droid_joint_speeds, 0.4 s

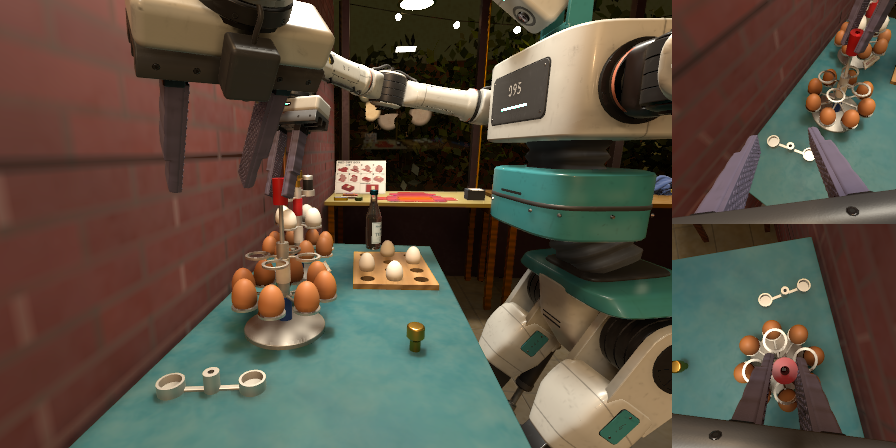R joints 100 3 -92 57 -78 74 -8, 587 74 268, 16 30 -94, 89 -46 0, 25. L joints 88 61 -73 66 -61 76 -54, 608 347 316, 38 -60 -71, -84 -54 0, 59. Torso joints 290. Base. Camera 483 698 339, 1 -98 -21, -100 0 -1

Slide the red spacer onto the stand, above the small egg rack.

[-0.03, 0.01, -0.01, 0.02, -0.02, -0.03, 0.01, 1.00, 0.00, 0.00, 0.00, 0.00, 0.00, 0.00, 0.00, 0.54, 0.000, 0.000, 0.000, 0.000]
